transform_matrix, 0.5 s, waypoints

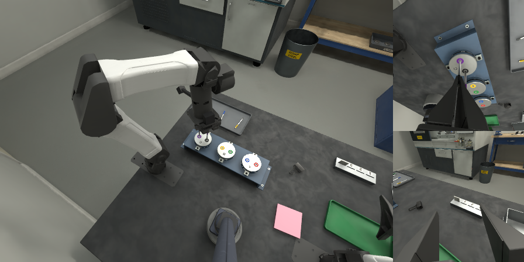R 283 -369 128, 80 53 -27, 58 -81 14, 75. L 220 210 114, -15 -21 -97, 82 -57 -1, 4. Camera -99 36 633, 48 28 -83, 51 -86 0
right matrix: 0.145 0.577 0.804 0.283 0.268 -0.805 0.529 -0.369 0.953 0.138 -0.271 0.128; gripper: 0.075
left matrix: 0.554 0.818 -0.154 0.220 0.791 -0.575 -0.209 0.210 -0.260 -0.007 -0.966 0.114; gripper: 0.004

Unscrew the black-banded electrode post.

right matrix: 0.145 0.576 0.804 0.283 0.268 -0.806 0.529 -0.369 0.952 0.138 -0.271 0.128
left matrix: -0.410 0.907 0.100 0.221 0.878 0.422 -0.226 0.210 -0.247 -0.005 -0.969 0.115; gripper: 0.001
